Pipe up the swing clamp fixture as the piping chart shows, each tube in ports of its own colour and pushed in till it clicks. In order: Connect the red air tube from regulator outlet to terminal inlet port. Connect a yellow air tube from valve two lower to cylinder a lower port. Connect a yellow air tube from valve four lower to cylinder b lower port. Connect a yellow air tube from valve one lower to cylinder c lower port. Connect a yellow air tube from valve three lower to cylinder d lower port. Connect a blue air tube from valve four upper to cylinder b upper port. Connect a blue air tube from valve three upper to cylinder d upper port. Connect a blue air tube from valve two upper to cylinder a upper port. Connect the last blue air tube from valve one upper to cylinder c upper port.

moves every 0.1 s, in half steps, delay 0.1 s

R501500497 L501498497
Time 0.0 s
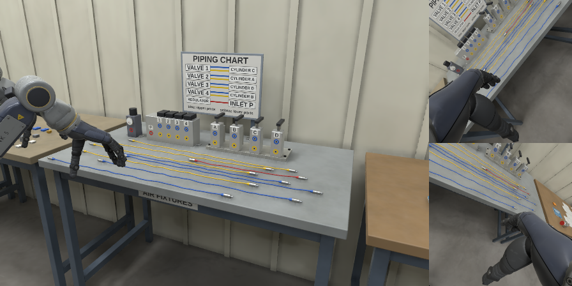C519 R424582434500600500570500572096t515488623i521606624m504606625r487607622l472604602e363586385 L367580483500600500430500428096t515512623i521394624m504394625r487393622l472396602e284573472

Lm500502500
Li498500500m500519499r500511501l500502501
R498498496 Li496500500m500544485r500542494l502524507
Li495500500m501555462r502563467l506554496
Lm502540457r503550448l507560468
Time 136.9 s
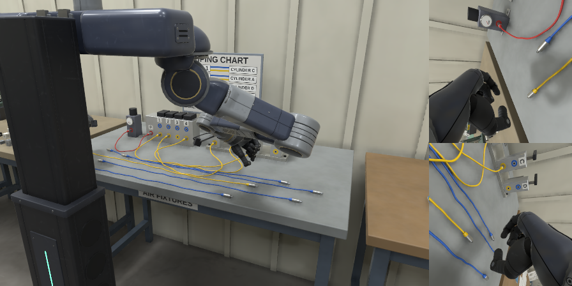C519 R534607499556580477539499592012t517528607i517566608m506543574r491540566l478539559e550560431 L348607583443580521465500406012t517472607i517433608m507457574r490460566l479461559e318529498

hold
R502510499 L502508499
R503522501 L502520499
R504532503 L504530503
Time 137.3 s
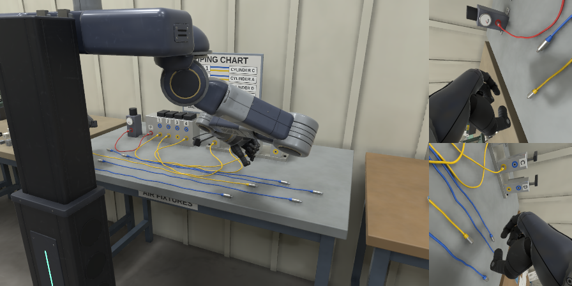C519 R533608500556580476539500592012t517528607i517566608m506543574r491540566l478539559e550560432 L348609584443580520465499406012t517472607i517433608m507457574r490460566l479461559e319531499

R502538504 L503536505502500499500
R501534502 L502534504
R500526500 L500524500
R500514500 L501512497
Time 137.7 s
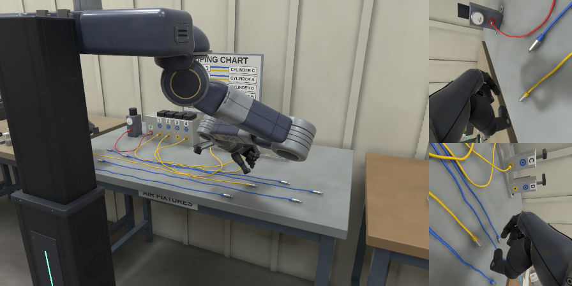C519 R534616501556580476539500592012t517528607i517566608m506543574r491540566l478539559e549563432 L348616585444580521465500406012t517472607i517433608m507457574r490460566l479461559e320538499

hold
hold
hold
R503512496497496495500 L500510500503502507500
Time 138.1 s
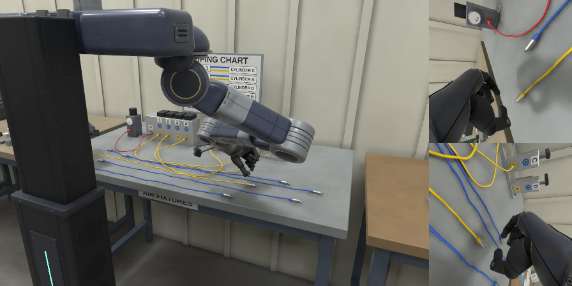C519 R534617501556580477539500592012t517528607i517566608m506543574r491540566l478539559e548563432 L349617585444580521465500406012t517472607i517433608m507457574r490460566l479461559e320538499

R503526496494494487500 L500524500505504515500e510524511
R503538496492492479500 L504538498509506523500e514540511
R503546496491492476500 L502544499510508526500e520554510
R500544496492494479500 L504542498509506520500e520548508
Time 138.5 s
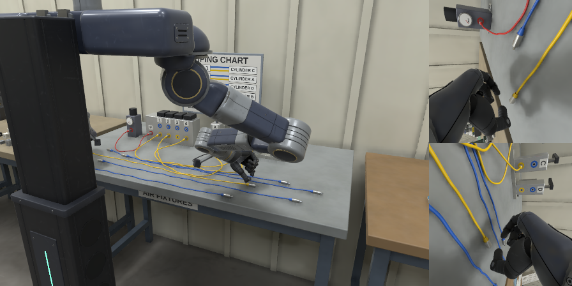C519 R535625500567570475534500594012t517528607i517566608m506543574r491540566l478539559e547565437 L348625586433569528461500408012t517472607i517433608m507457574r490460566l479461559e323547501

R500532496496496487500 L503532496506502513500
R500520496497498495500 L500520496503500507500
R501512497 L501510497
hold
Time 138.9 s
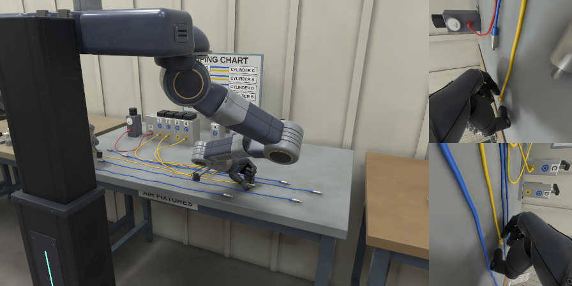C519 R535630500572565475532501595012t517528606i517566608m506543574r491540566l478539559e545567439 L348630585429564530460500408012t517472607i517433608m507457574r490460566l479461559e325552502

hold
Rt501503500i501496500 Lt501496500i501504500
Rt501504500i501495500 Li501505500
R499502498 Lt501496500
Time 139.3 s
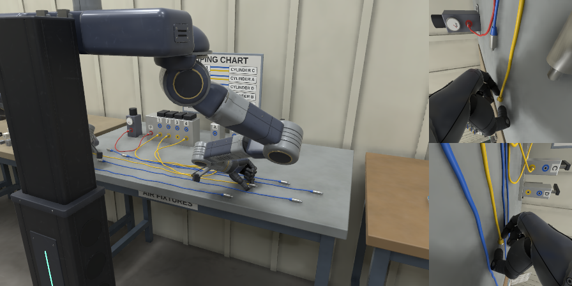C519 R535630500572565475532500595009t517530606i518564608m506543574r491540566l478539559e545567439 L349630586429564530460500408008t517470607i518436608m507457574r490460566l479461559e325552502

Rt500503500i500495500 Li500505500
Ri500495500 Lt500498500i500505500
Rt500502500i500495500 Lt500498500i500505500
Rt501502500i501495500 Lt501497500i501505500
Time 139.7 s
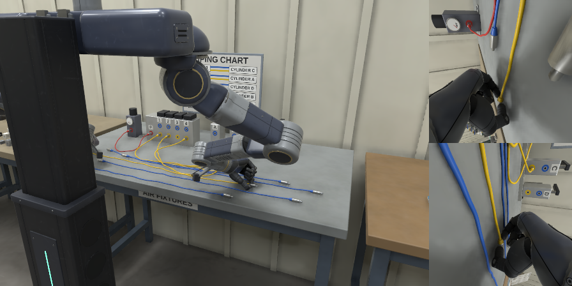C519 R535630500572565475532500595004t517533606i518560608m506543574r491540566l478539559e545567439 L349630586430564530460500408003t517467607i518441608m507457574r490460566l479461559e325552502

Rt501503500i501495500 Lt501501500i500501500
Rt500499500i500499500 Lt501498498i501503498m500500499r500500499l500500499
Rt500502498i500496498m500500499r500500499 L498502496t501494496i501506496m500500497r500500497l500500497
Rt501506496i501493495m500500497r500500497l501500497 Lt501491495i501508495
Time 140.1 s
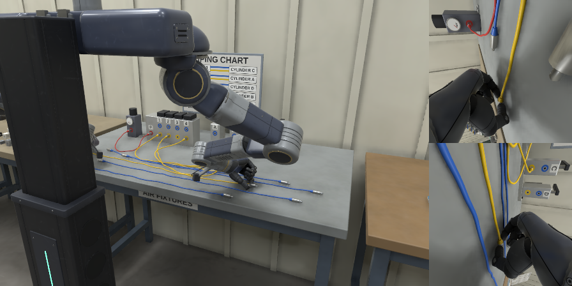C519 R535630500572565475532500595003t517533606i518559608m506543574r491540566l478539559e545567439 L349630586430564530460500408002t517466606i519442607m507457573r490460565l479460558e325552502

Rt501508496i502491495 Lt501493497m500500497r500500497l501500497
Rm500500497r500500497 Lt501492497i502509496m500500497r500500497l501499498
R498498496t501509496m500500497r500500497l500500498 L501496497m500500497l501499498
R498490496i501491496m500500497l500500498 L501488497t501492496m500500497r500500497l500500498
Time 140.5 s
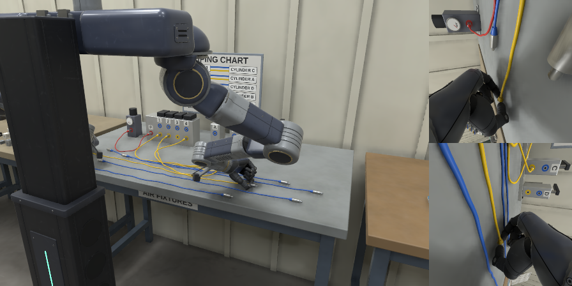C519 R535630500572565475532500595002t517534606i519558607m506543570r491540562l479540556e545567439 L349629585430564530460500408001t517466606i519442608m507457569r490460561l479460555e325552502

R497476499m500500497r500500497l500501498 L503476496
R494466501t501506497i501494497m500500497r499500497l501501498e505488511 L505464496t500494497i500507496m500500497r500499497l500500498
R491466500t501504498i501496498m500500497l500501498 L508464494t500496499i500505498m500500497l500499498
R491470500m500500497r500501498l500501498 L509468496
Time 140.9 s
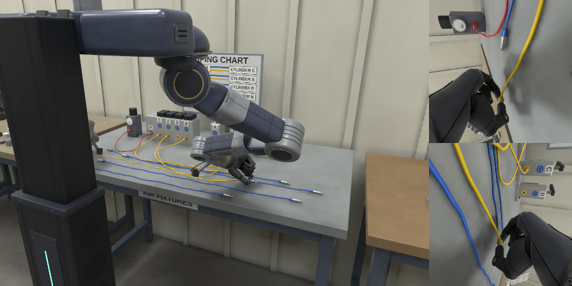C519 R534624501572565475532501595002t518534606i518558608m506544566r490540559l479541553e546565440 L350623585430564530460500408001t517466606i518443608m507457565r491459558l479460552e323549502

R496482500m500501498 L505482496m500499498r499499499l500499499
Rt500504498m500501498 L501492497i501505497
Rr499501499
hold
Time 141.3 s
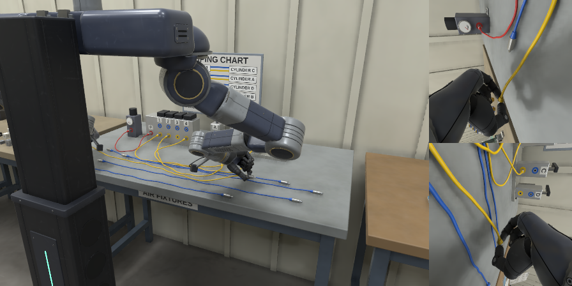C519 R533621501572565475532501595002t518534606i519558608m506545564r490541557l479541552e546565441 L350621585429564530460500408002t517466607i518443608m507456563r490458557l478459552e323547502

hold
Rr500502499
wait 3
R503494501502496499500 L509492500500504500500
R505486506502492499500 L516484501499510498500
R509474514501486497500 L529474504498516496500
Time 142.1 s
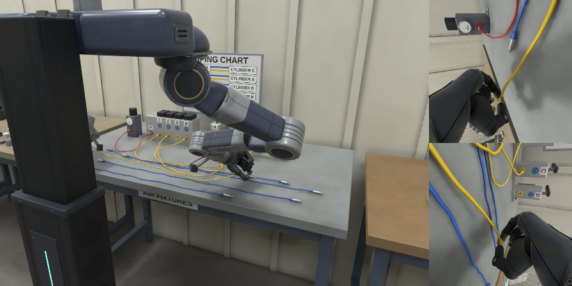C519 R533621501573565477530500595002t518534606i519558608m506545563r490543556l479541552e547564440 L352620585430564532458500409002t517466607i518443608m507456563r490458557l478459552e323546502

R514466520501478497500 L541466507498522496500e496464511
R517458527502472499500 L552458511500530496500e495452513
R520454533502468499500 L561454511499536494500e496452511
R522454532504466498500 L569454509497536495500
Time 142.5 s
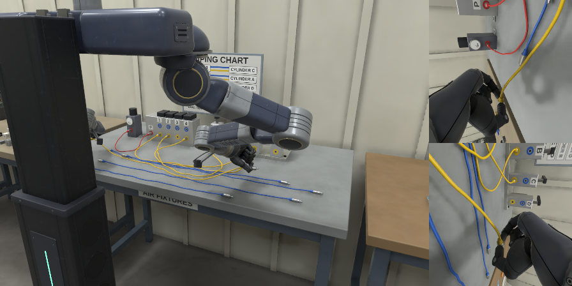C519 R537613508576564490513499599002t518534606i519558608m506545563r490543556l479541552e553553438 L361613588440567544442501419002t517466607i518443608m507456563r490458557l478459552e322537504

R522456532504466498500t501505498i501495498 L574456507497536495500
R521462530502466499500t501506497i501494497l500500499 L580462500499538494500
R523466529502464499500t501507497i501493497e517432470 L584466495499538494500
R522470527504464498500t500508496i501492496e514432469 L589470491500536496500
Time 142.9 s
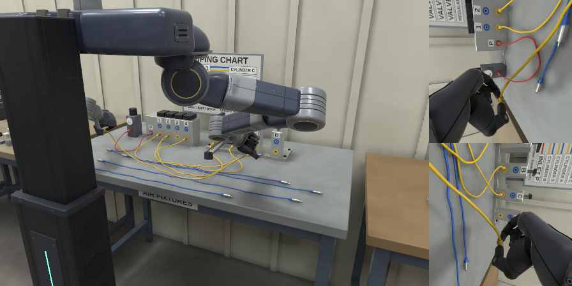C519 R541604516577563511487498599002t518534606i519558608m506545563r490543556l478541551e557538432 L379604589457570557421502438002t517466607i518443608m507456563r490458557l478459552e323529508

R521474525504466498500t501509495i502491495e510440469 L592472489502536495500
R522482527503466501500e505452469 L593480491502538495500
R524488531501464502500e501468473 L593488496502538495500
R524500533500464500500t501509496m500501499 L591500501502536495500i501505497r500499500
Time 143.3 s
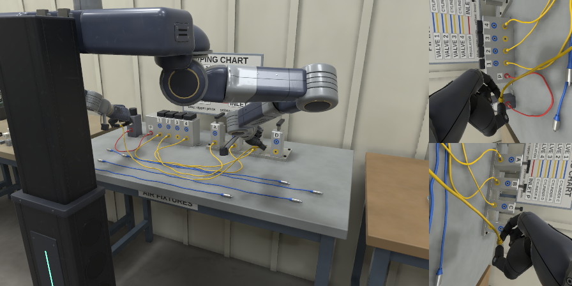C519 R546599523572562532462497592002t518534606i520557608m506545563r490543556l478541551e558528425 L400599588477570567407505463002t517466607i518443608m507456563r490458557l478459552e327526514

R523512535500466500500 L589512506501536493500t501496498
R525522539500466500500 L589524511503538492500
R524532542501464502500 L587532514506538493500
R523536540499464503500 L583534516506536493500t500495497i501506496r500499499
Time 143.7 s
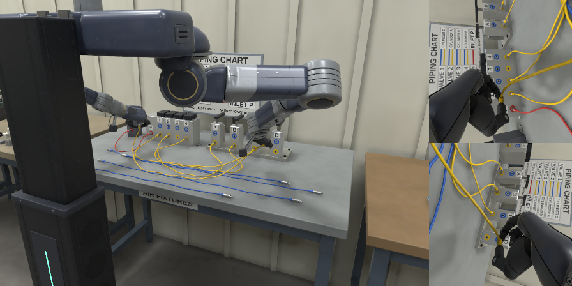C519 R551603532561562549439497579002t518534606i520557608m506546562r490543556l478541551e558531423 L421603590500570572401510490002t518466607i518443608m507456563r490458557l478459552e334534522

R523536540498464501500 L578536516503536492500t500494497i501507496m500499499
R523536538498464501500 L572536517503536492500t501493497i502508496
R522538536498466501500 L562536519505536491500t501492496i502509495
R518538538497468499500 L552538522505534491500t501491495
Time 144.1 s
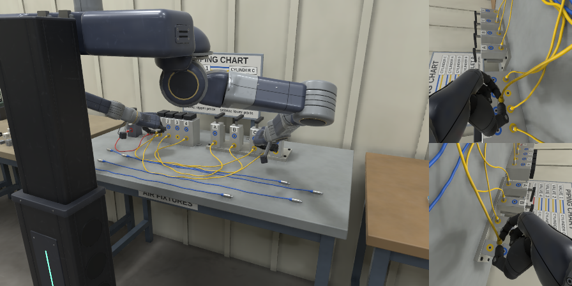C519 R557611542546563563420498560002t518534606i520557608m506546562r490543556l478541551e556544427 L439611594523567570403516517002t517466607i519443608m507455563r490457556l478459551e345546528

R518536538497468499500 L544538523505532491500i501509494
R518532538498474501500t501506497i499494496r500500499 L537532527503528492500t501492496i501508495l500500499
R517526536500482500500t501503499i499496498 L532526529502520495500t500493497i501507496
R514518533499490498500 L525516528503512496500t500496498i501505497
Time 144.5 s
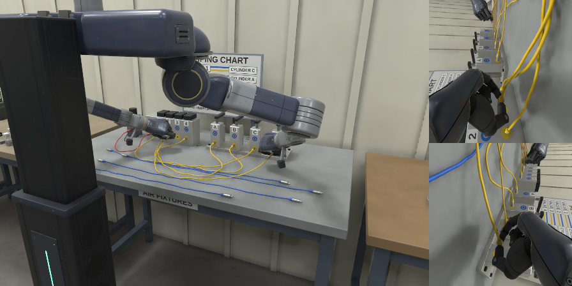C519 R560619551532564570409499542003t518534606i519558608m506546562r490543556l478541551e553552440 L450619600543563565410520539002t518466606i518443608m507455563r490457556l478459551e358556532

R511510528499494498500m500499501r500500501 L517508525
R507502519500498500500t500504498l500500501 L509502518m500500501l500500501
R504498509 L504500509500500500500
hold
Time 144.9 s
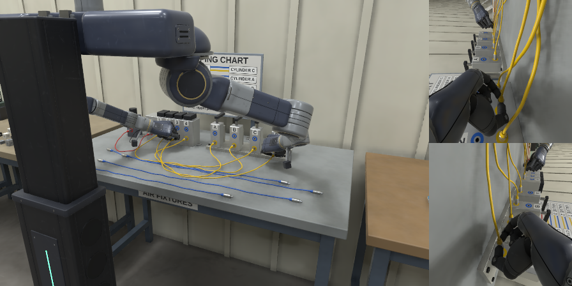C519 R563621557529564571408500538002t518534606i518557608m506545563r490543557l478541551e550553447 L453621605546562563412521543002t517466606i518443608m507455563r490457556l478459551e364557534

L500498500
hold
hold
hold
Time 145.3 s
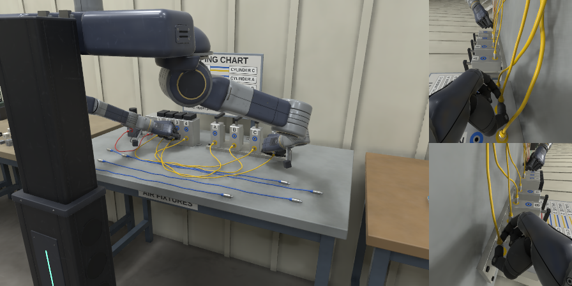C519 R563621557529564571408500538002t518534606i518558608m506545563r490543557l478541552e550553447 L454621606546562563412521543002t517466606i518443608m507455563r490457556l478459551e364557534

hold
R497498499
R497496499
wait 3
R497498499 L499496498
R498498501500498500500 L498496501
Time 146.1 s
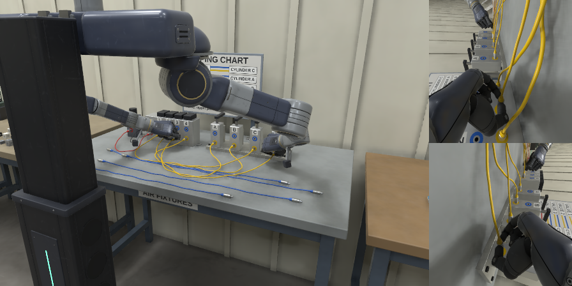C519 R563621557529564571408500538002t518534606i518558608m506545563r490543557l478541552e550553447 L453621606546562563412521543003t517466606i518443608m507455563r490457556l478459551e364557534

R500498504 L500496504
R502498508 L503498505
R503500505 L503498505
R500498504 L502498504
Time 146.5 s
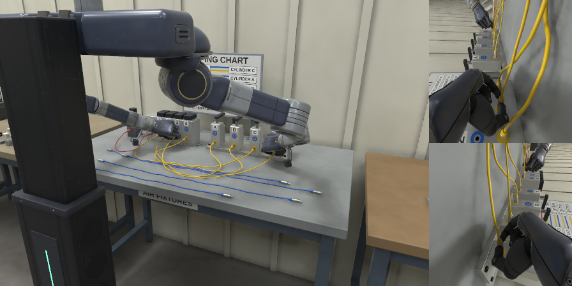C519 R563621559529564571407500538002t518534606i518558608m506545563r490543557l478541552e550553450 L454621607546562563412521543003t517466606i518443608m507455563r490457556l478459551e366557534

hold
L500498500
R499498498
Ll501500500
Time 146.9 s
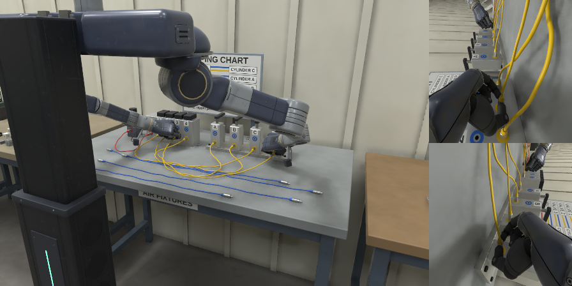C519 R563621559529564571407500538002t518534606i518558608m506545563r490543557l478541552e549553450 L454621608546562563412521543002t518466606i518443608m507455563r490457556l478459551e367557535

Rt500505498l501500500 Lt500494498i501507496r500501501
R500498500t500508496i501492496m500500501 L500498500t501489495i503512493m500501501l501500501
R503498501t500510495i502491495 L501498502t502483490i504517488
R504498503t500511495i502490495m500501500r500500499 L500498504t502480488i504519486m499500500l501500500
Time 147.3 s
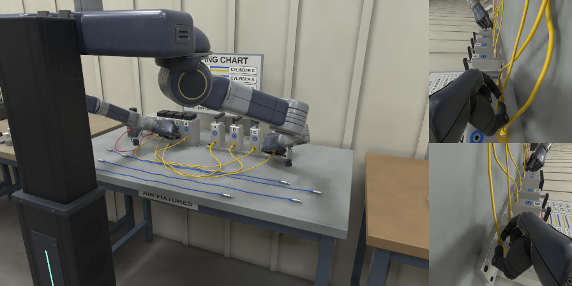C519 R564621559529564571407500538002t518534606i518557608m506544564r490543557l478541552e549553451 L454621608546562564412521543002t518466607i518443608m507455564r490458557l478459552e367557535

R504500505t500512494i502489494 L502500508t502479487m500500499r500499499l500500499
R504500509t501514493i502487493m500500499l500500499 L502500510
R505500511t501516491i503485491 L503500512m500500499
R506500508t502518490i503484490 L503500512
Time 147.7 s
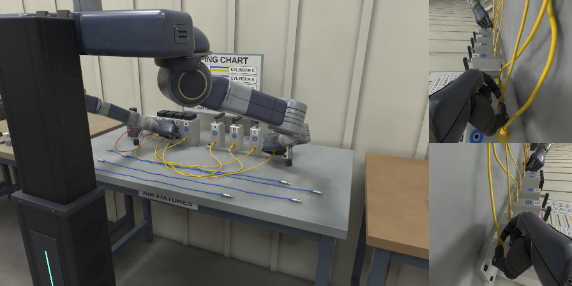C519 R564621560529564571407500538002t518534606i521557608m506545563r490543556l478541551e548554453 L454621609546562563412521543002t518466606i519443608m507455563r490457556l478459551e369557535

Rt502514492i500486491 L502500510500500500500t501484491i502515490
Rt501505498i501495498 Lt500494497i501506497
Rt500499500i503500500 L501500506t500501500i500499500
R503500501t499498500i502502500 L499500503t499503500i499498500
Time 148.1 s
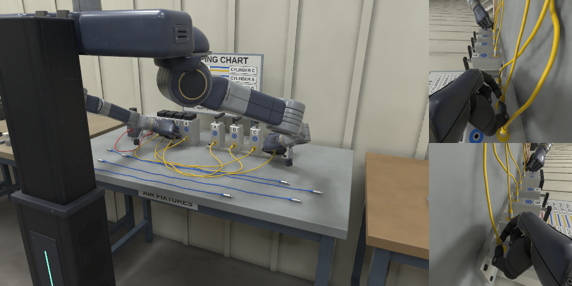C519 R564621561528564571407500537002t518534606i520557608m506545563r490543556l478541551e548554454 L455621609546562563412521543002t518466606i520443608m506455563r490457556l478459551e369557535

R498500496t500496501i501503500 L497500499t499504501i499497500
R497500493t500497501 L496500495
R495498489t500497500i501503500 L493500490t500505501i500497500
R490498474500504500500t500499499i501503500 L483502477500496500500t500505500
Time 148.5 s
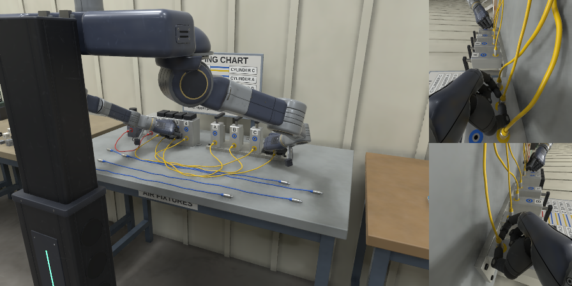C519 R565621561529564571407500538007t518531607i521560608m506545563r490543556l478541551e549554452 L455621609546562563412521543006t518468606i519440607m506455563r490457556l478459551e368557535

R486500460500506500500i500504500m500500502r500499502l500500501 L477504466500494500500t500505500i500498500
R487500468i498502500m500499506l500499503 L482502475500496500500t500504500
Rr500498506l501498506 L492500488t500502500i500498500m500501503r500501502l500500501
R497500499500500500500i497500500m500500506r500499504l500499504 Lt500500501i499498500m500500506r500502503l500501503
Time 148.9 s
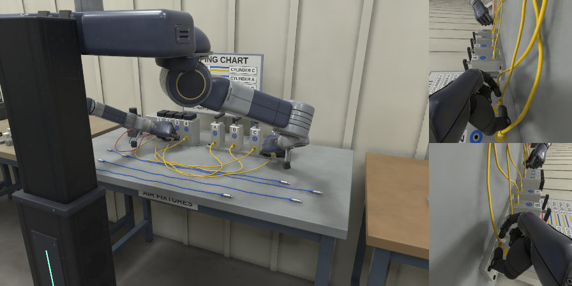C519 R563622554531564570409500540009t518530606i521564608m506544567r490542558l478541553e551554444 L451622604544563565411521540011t518473606i519438607m506455563r490457556l478459551e361558532

Rm500500505l500500502 Lt500499500m500500506r500503504
Ri498500500m500500505r500500502l500500502 Lt500499500m500500506r500501505l501502505
Lt499499500m500501505l500500503
Rr500500502 Lm500501504r500500504l500500503
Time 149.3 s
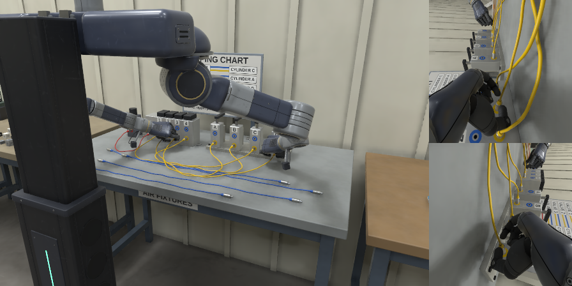C519 R562622555531564570409500540009t518530606i518564608m506544573r490541562l478540557e551554444 L451622604543563565411521540010t518471606i518436608m506456571r490459562l478461556e361558532

Rr500500502l501500502 Lt500499500m500500502r500500502l500500502
Rr500500502 L499498498m500500501r500500502
Rr500500502 Lr500500502l501500501
Lm500500501l501500501
R499498498r500499501
hold
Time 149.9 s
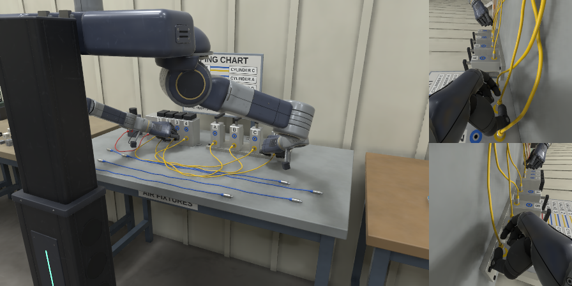C519 R563622555531564570409500540009t518530606i518564608m506544574r490540566l479540559e551554444 L451622604544563565411521540008t518470606i518436608m506457574r490459566l479460559e361558532

R496498495t500505500i501495500 L499498494t500495500i500505500
R487500491 L499498485
R487500491i501495500 L501498484i500505500
Ri500495500 Li501505500
Ri500495500 Lt500499500i501505500
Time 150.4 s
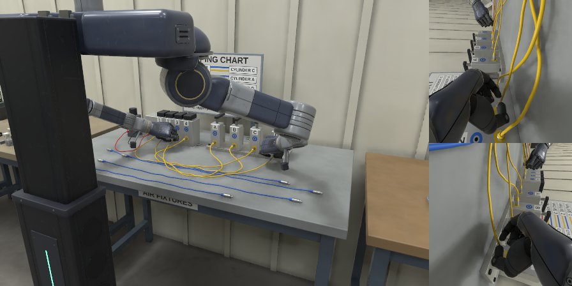C519 R561622554531564570409500540002t518535606i519559608m506544574r490540566l479540559e551554442 L452622602544563565411521540001t518465606i518441608m506457574r490459566l479460559e360558531

Rt499502500i500495500 Lt500499500i501505500
R501498502t500503500i501495499 L500498500t500498500i500505500
R503496505t500503500i501495499 L501498506t500497500i500504500
R502496508t500503500i501495499 L502496510t500497500i501505499
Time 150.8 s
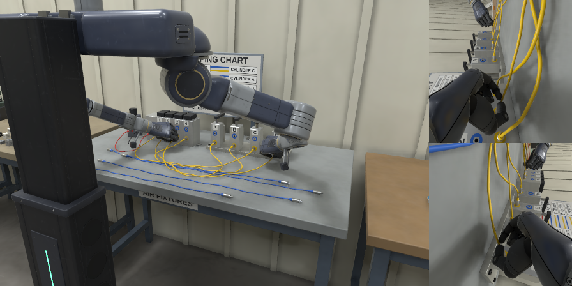C519 R561622554531564570409500540000t518537606i519553608m506544574r490540566l479540559e551554443 L452622602544563564411521540000t518464606i519447608m506457574r490459566l479460559e360558532

R504494509t500503500 L502494510t500496500i501505499
R506494513t500502499i501497498 L502494513t500496500
R509494514t501511494i502489493m500500498r500501498l500500498 L501496517t500496498i501504498
R510496515t501518489i503483487m500500497r500500497 L502498519t501488493i502512492m500500497r500500497l500500498
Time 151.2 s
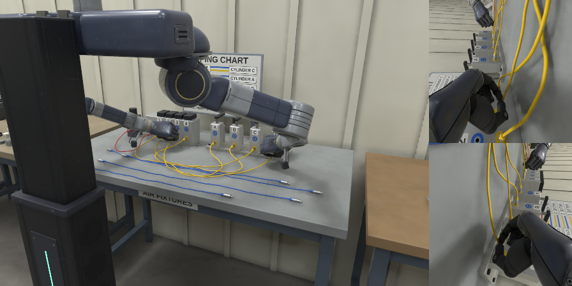C519 R561621555530565570408500540000t519538605i520551608m506544574r490540566l479540559e551553445 L452621604544563564411521540000t518462607i520449608m506457574r490459566l479460559e362558533

R511498515t502520487i504481485m500500497r500500497l500500497 L502500519t502481487i504518486
R512500516t502519488i504481486m500500497r500500497 L503500521t502479486i504519485m500500497r500500497l501500497
R509500518m500500497r500500497l501501498 L505500520m500500497r500500497
R506498517i504482487m500500497r500500497l501501498 L506500517m500500497l501499498
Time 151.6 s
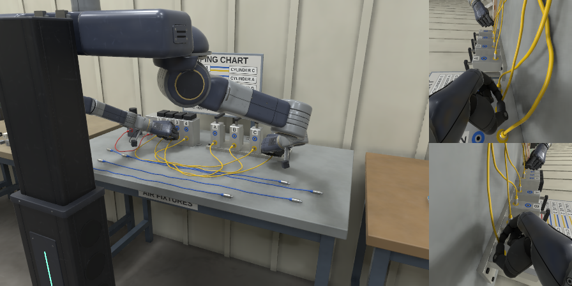C519 R562621556530564570408500540000t518539605i520551607m506544570r490540562l479540556e550554447 L453621605544563564411521540000t518462606i519449607m506457571r490459563l479460556e364558533

R509496514i504482486m500500497r500500497l500501498 Lm500500497r500500497l500500498
Rm500500497l500500498 L501498517i504519486m500500497r500500497l500500498
Rm500500497r500501497l500500498 Lm500500497l500500498
Rm500500497l500501498 Lm500500497r500499497l500499498
